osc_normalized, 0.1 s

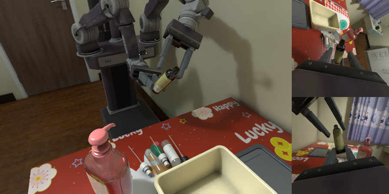R 614 -49 847, 100 -8 6, -9 -93 36, 34. L 649 -20 913, 42 -63 -66, -36 -78 51, 59. Camera 1075 -279 1147, -77 31 -55, 41 91 -6

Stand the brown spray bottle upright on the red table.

[0.000, 0.000, 0.000, 0.000, 0.000, 0.000, 0.46, 0.032, -0.039, -0.050, 0.000, 0.000, 0.000, 0.07]
